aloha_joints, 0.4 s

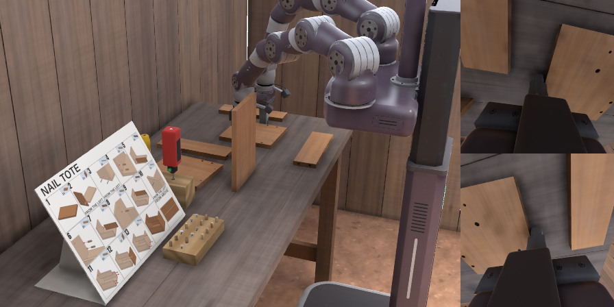R joints 20 67 17 77 0 18 -18, 466 -333 776, 1 0 -100, -4 -100 0, 0. L joints -38 79 23 32 0 45 35, 474 -134 777, 0 -1 -100, -4 -100 1, 0. Torso joints 781. Base. Camera -212 1746 1663, 33 -85 -42, -93 -36 0
[-0.661, 1.382, 0.409, 0.553, 0.004, 0.789, 0.614, 0.00, 0.342, 1.170, 0.305, 1.345, 0.004, 0.310, -0.308, 0.00, 0.781, 0.000, 0.000, 0.000]

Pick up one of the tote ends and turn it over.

[-0.680, 1.444, 0.356, 0.508, 0.005, 0.822, 0.633, 0.00, 0.315, 1.172, 0.310, 1.347, 0.004, 0.302, -0.281, 0.00, 0.781, 0.000, 0.000, 0.000]
